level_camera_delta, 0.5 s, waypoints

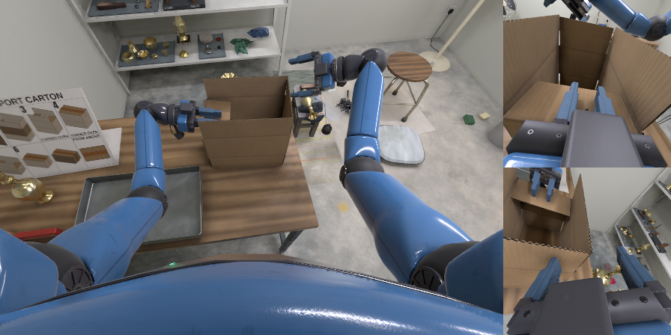R 136 516 601, -86 45 26, -5 -56 82, 94. L -113 592 500, 99 15 2, 2 0 -100, 30. Base. Head 0 62. Camera 806, 0 88 47, 100 0 0

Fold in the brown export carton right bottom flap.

R453521498500500500494 L499503500500500501500 B500500500
